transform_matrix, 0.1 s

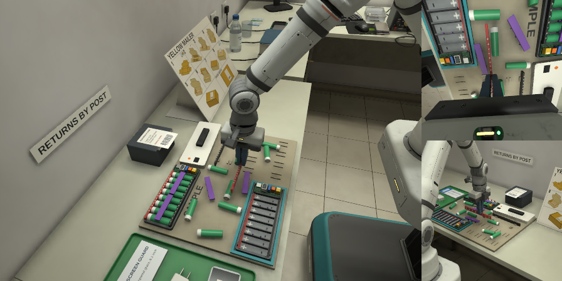R 582 103 824, 0 -1 -100, 99 -11 0, 4. Base. Camera 515 664 1408, 20 -72 -66, -97 -23 -5
matrix: 0.110 0.994 -0.001 0.582 0.994 -0.110 -0.008 0.103 -0.008 0.000 -1.000 0.824; gripper: 0.004
base: 0.000 0.000 0.000

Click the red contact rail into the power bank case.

matrix: 0.110 0.994 -0.001 0.566 0.994 -0.110 -0.002 0.160 -0.002 -0.001 -1.000 0.825; gripper: 0.000
